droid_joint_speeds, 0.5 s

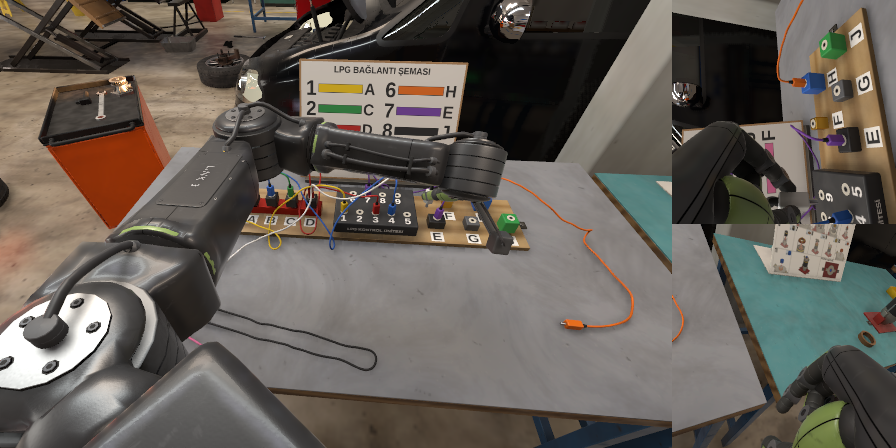R joints 103 81 -93 106 79 -64 41, 494 -396 1037, 3 17 -98, 98 -17 0, 12, tips 15 28 124, 15 66 125, 6 44 74, -10 40 66, -21 39 60. L joints 86 35 -86 107 36 -96 38, 553 190 998, 18 60 -78, -96 29 0, 1, tips 12 -35 124, 17 -57 126, 7 -45 62, -10 -43 56, -22 -42 51. Torso joints 404. Base. Head 39 45. Camera 86 50 1375, 55 44 -71, 63 -78 0

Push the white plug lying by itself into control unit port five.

[0.00, 0.00, 0.00, 0.01, 0.00, 0.00, 0.01, 0.88, 0.000, 0.000, 0.000, 0.000, 0.000, 0.000, 0.000, 0.000, 0.000, 0.000, 0.000, 0.000, 0.000, 0.000, 0.000, -0.17, -0.47, -0.21, -0.93, -0.31, -0.12, 0.14, 1.00, 0.000, 0.000, 0.000, 0.000, 0.000, 0.000, 0.000, 0.000, 0.000, 0.000, 0.000, 0.000, 0.000, 0.000, 0.000, 0.000, 0.000, 0.000, 0.000, 0.00, 0.00]
